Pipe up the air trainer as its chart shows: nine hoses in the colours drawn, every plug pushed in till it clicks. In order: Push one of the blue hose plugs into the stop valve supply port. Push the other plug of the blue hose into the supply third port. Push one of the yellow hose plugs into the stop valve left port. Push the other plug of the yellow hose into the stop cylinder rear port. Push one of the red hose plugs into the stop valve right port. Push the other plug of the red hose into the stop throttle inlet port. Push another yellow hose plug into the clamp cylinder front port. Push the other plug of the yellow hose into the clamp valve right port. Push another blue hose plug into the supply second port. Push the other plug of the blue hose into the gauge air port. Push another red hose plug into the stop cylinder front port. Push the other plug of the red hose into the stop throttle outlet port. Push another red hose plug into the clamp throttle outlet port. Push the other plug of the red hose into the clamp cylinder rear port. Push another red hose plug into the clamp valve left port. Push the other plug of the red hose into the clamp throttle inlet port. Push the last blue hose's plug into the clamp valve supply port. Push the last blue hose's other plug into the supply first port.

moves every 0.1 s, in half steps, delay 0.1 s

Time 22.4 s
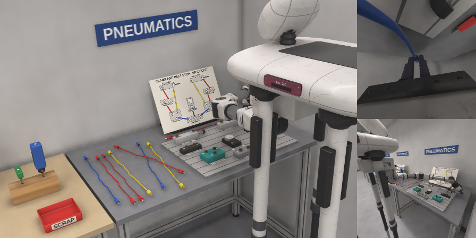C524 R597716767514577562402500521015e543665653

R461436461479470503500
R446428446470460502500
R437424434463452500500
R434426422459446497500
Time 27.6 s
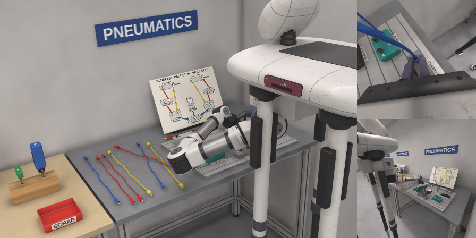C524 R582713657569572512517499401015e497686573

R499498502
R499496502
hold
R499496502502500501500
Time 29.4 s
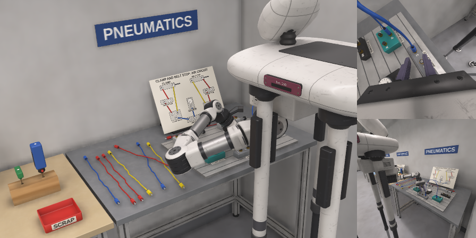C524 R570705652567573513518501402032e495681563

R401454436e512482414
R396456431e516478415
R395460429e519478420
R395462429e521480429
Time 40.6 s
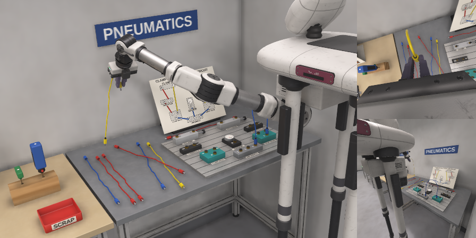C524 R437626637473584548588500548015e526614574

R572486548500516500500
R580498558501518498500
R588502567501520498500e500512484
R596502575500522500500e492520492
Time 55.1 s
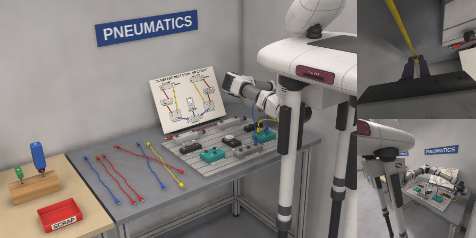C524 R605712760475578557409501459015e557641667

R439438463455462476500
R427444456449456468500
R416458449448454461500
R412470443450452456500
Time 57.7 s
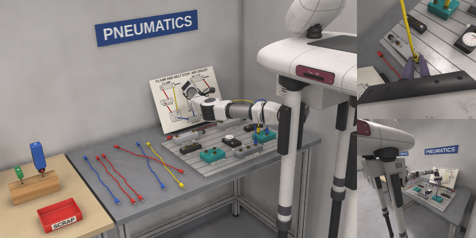C524 R548707723570571494491500400015e531662640

R500512500
R502512501
hold
hold
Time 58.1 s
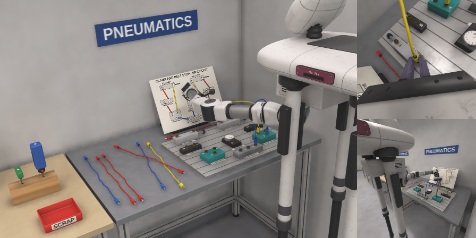C524 R548709723571571494492500400015e531663640

hold
R500510500
R500514500
R502516501
R502522501
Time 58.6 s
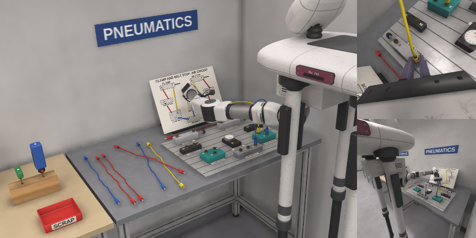C524 R548710723571570494492500400015e531664640

R502528501
R502532501
R502518501
R502510501
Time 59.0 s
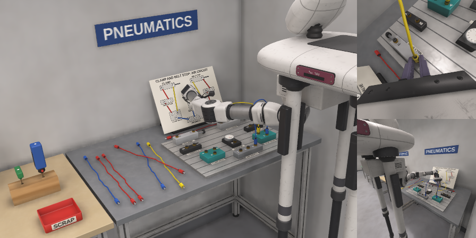C524 R548711723571570494492501400015e532665640

R502504501
R502498501
R502496501
hold
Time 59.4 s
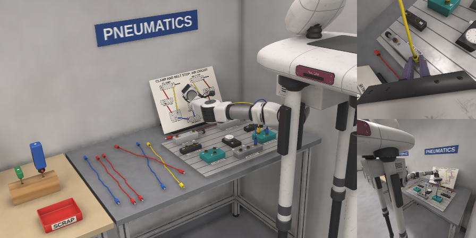C524 R548711723570571494492500400015e531664640

hold
R502498501501500498517
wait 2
R500498500
R496494501
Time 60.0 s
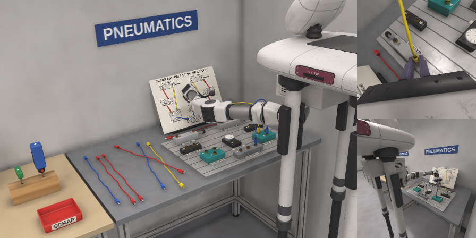C524 R548711723570571494491500400027e531664640

R487490501502502501500
R480482499501504502500
R470476494501508504500
R463474482500520508500
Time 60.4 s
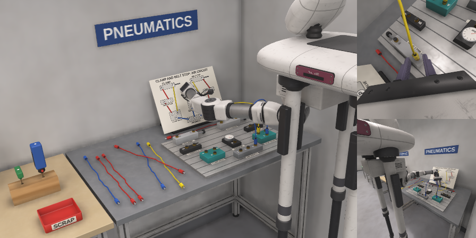C524 R544707723569572492488501401032e532661642

R459476468503532513500
R459480454505548520500
R458488439510562525500e486446484
R461494428516572527500e472426457
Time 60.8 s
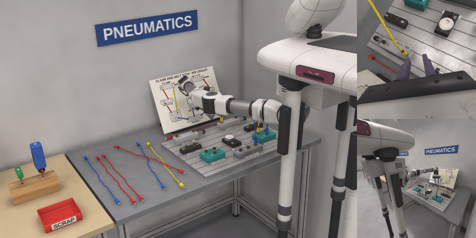C524 R536703715557579478462501407032e533656643

R462498417519578528500
R463498414522582525500
R462500415525582521500
R464500418531580516500
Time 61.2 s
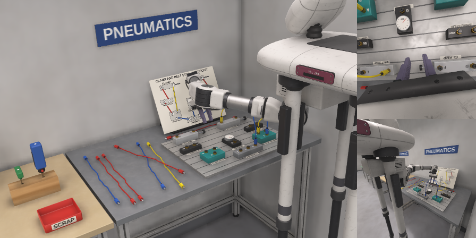C524 R528703698523592468418501443032e525643630

R466498417534580511500
R466498417533582507500
R466498418534582503500
R466500418535582495500
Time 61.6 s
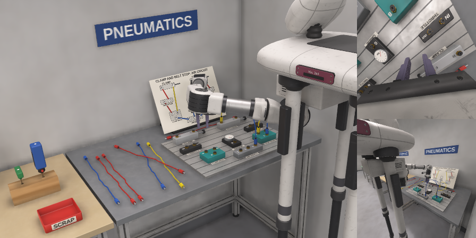C524 R520703678499599489400500507032e517638595

R464500416534582490500
R464500418531580485500
R466500418530580481500
R466502418527582476500e525566405
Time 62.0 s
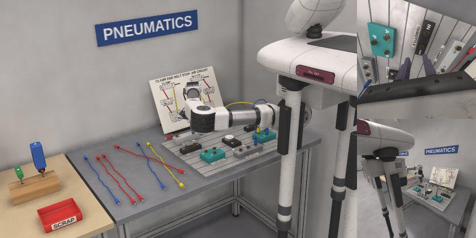C524 R512703661509599511421500562032e521647565

R464504418524582473500e523564436
R462508417518582470500e515554469
R464512418513582468500
R466522418507584467500e492502521
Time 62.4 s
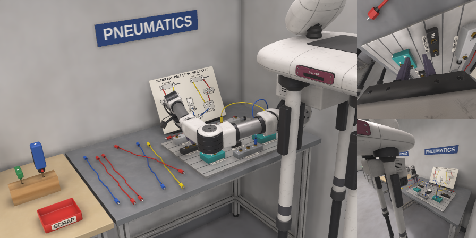C524 R505704643538592512470500595032e524659556

R467524421501584465500e480458544
R467526423497580466500
R466528427494576469500e476434576
R471532436491566473500e479432579
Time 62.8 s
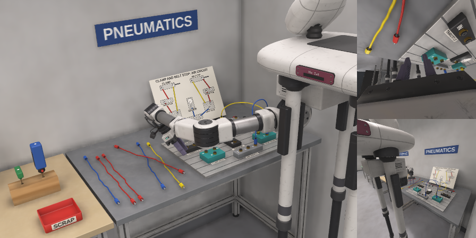C524 R499709628558581488521499598032e521654563

R475528448489552480500e485456571
R485532465491536487500e492494545
R489528478493524494500
R496522491497512497500
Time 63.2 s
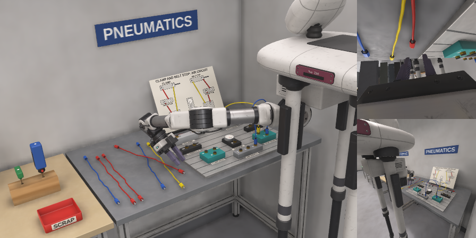C524 R494716618560571463554499584032e518646577

R499516498
R500508500
hold
hold
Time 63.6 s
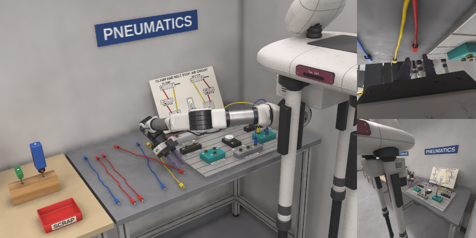C524 R494718618559571461555500584032e518648578

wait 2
R500508500500502500503
R502516501500504500500
R502524501500506500500
R501526502500506500500
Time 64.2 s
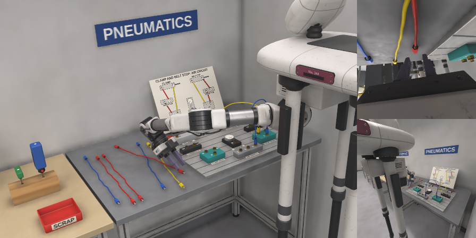C524 R494720618559571460556500583032e518649578

R501524502
R500518500
R499514498
R500510500
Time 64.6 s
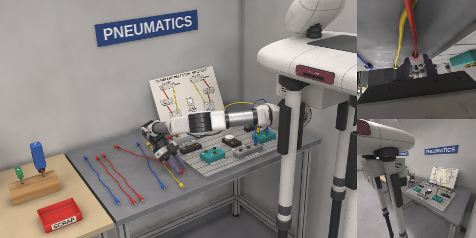C524 R494725618558571459558500581035e517652580

R500506500
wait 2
R500502500500500500466
R500500500
hold
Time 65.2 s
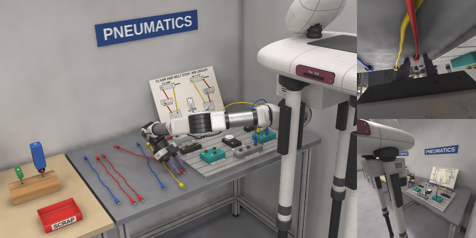C524 R494725618558570459558500581035e517652580

hold
hold
R500498500
R500494500
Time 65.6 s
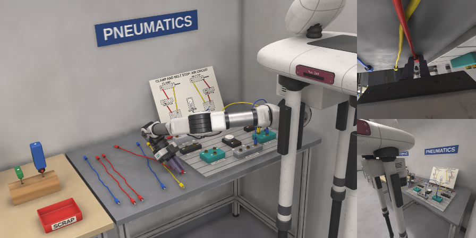C524 R494725618558571459558500581015e517652580

R500486500
R500478500
R500474500
R500482500
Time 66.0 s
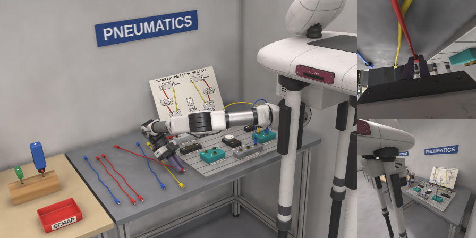C524 R494721618558571459558500581015e517650579

hold
hold
hold
R491460510505498505500
R483420518509496513500
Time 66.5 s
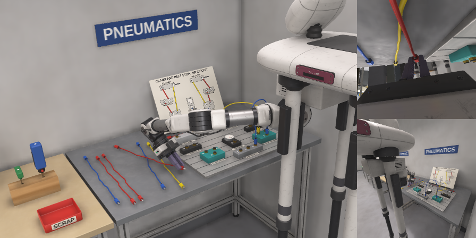C524 R494720618558571459558500581015e518647578

R477400525515494523500
R474404528521490530500
R465402536527488540500e523418461
R460400543529486547500
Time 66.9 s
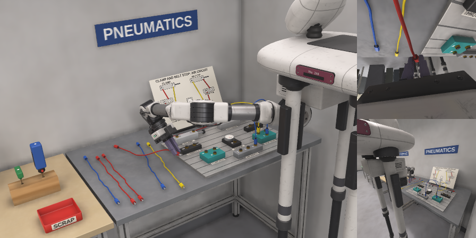C524 R490702623547583469555500584015e520636573

R456400548531484554500
R456402548533484556500e535446447
R461408544532484560500e529480439
R465412536529482562500e527494439
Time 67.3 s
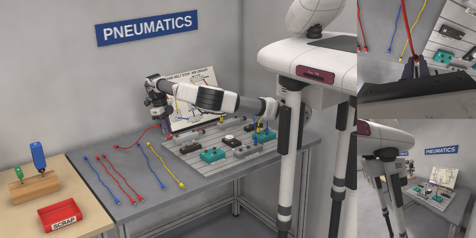C524 R480679634509600495544500590015e528621561

R466416534526482559500e521498452
R465420538522484556500e514496473
R453428552518486548500e501492504
R439432566514488541500e481504539
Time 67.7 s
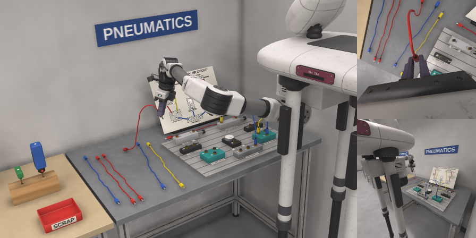C524 R473661642466594511532500595015e530619555

R430436575508490531500e472502565
R427442578505492520500
R430446575503496511500
R440454569
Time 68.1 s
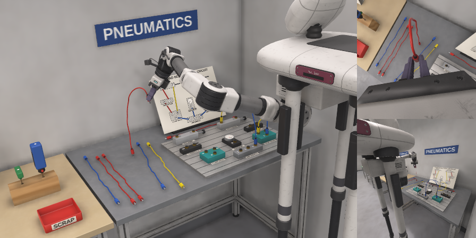C524 R460649655449585513525500597015e526619567

R457458561
R478454550499502502500
R512434532499506502500e499492541
R543418516500508500500e499500520
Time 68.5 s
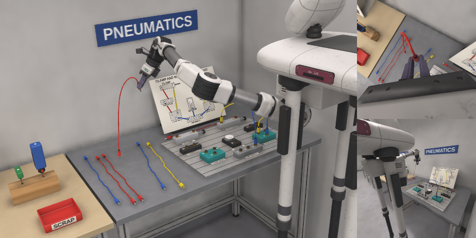C524 R451638669447584514526500597015e524616586

R561420510498508499500e504494509
R570434517498510499500e509480505
R575462530500512500500e507482504
R576486543500512500500
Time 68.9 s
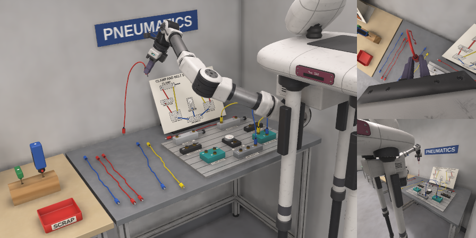C524 R464622672448584518533500595015e525613587

R581500555500514500500
R589502561500518500500
R600502568501520498500
R609500573501520498500
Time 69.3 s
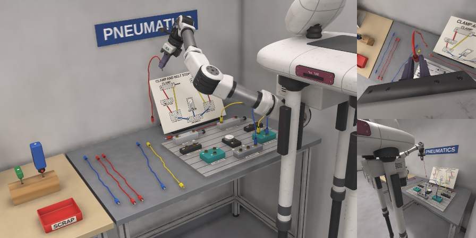C524 R479621682450583523542500591015e526612589

R614500578500522500500
R617500581500524500500e506494555
R617500581501524498500e508496564
R617500581501522498500e509506577
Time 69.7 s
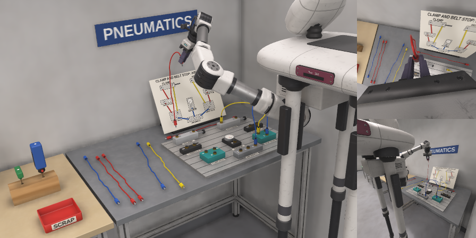C524 R503621699454584530555500583015e527610599

R617500583500522500500e510514586
R616502585500524500500e519508586
R615500582500524500500e528496582
R615498582500522500500e535492580
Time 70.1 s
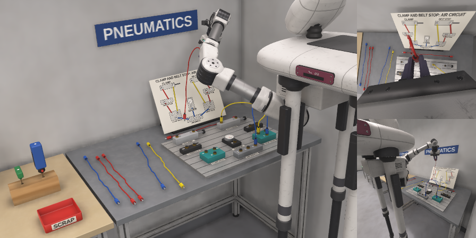C524 R531622719461584538570500571015e531611620

R615498582500522500500e542492582
R614502584502522501500
R612500584502524501500
R610498583502524501500e556516592
